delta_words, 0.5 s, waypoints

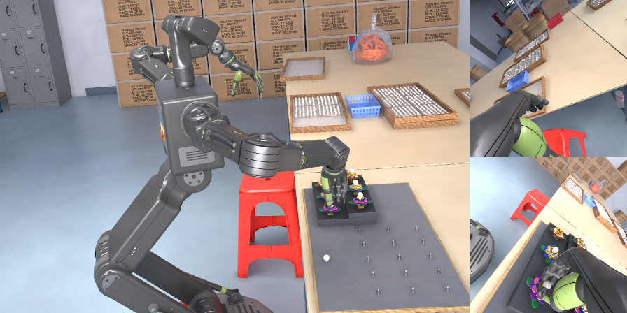R 217 740 1529, 0 100 -1, 11 1 99, 8, tips 16 35 125, 21 58 125, 5 59 125, -13 54 122, -27 56 109. L -1 560 2230, 0 100 0, -98 0 -21, 96, tips 15 12 123, 21 -106 124, 4 -106 125, -13 -107 122, -28 -104 102. Base. Camera 815, -3 35 94, 100 9 0

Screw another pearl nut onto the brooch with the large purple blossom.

R right 1 down 1 away 2 cw 9 open 14t500491499i501508500m500508500r500511500l500509500 L right 0 tipaway 0 B500500500
